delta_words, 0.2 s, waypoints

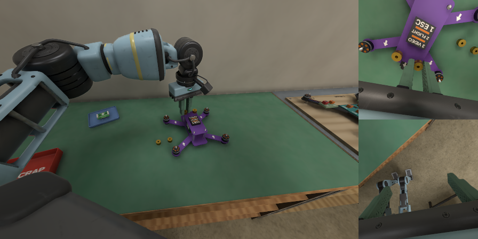R 394 177 21, 0 100 0, 95 0 -33, 110. L 23 305 373, 0 100 0, -88 0 -48, 17. Base. Head 19 44. Camera 383, 0 69 72, 100 0 0

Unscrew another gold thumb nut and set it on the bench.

R right 0 L down 1 ccw 28 close 5 B500500500
